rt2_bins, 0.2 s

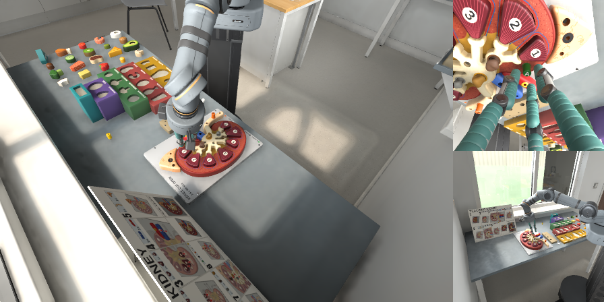R 597 -24 52, -26 -15 -96, 86 -49 -15, 28. Base. Camera 1079 135 653, -60 -2 -80, -10 99 4

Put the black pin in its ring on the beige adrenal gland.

0 124 126 146 129 126 145 199 128 128 128
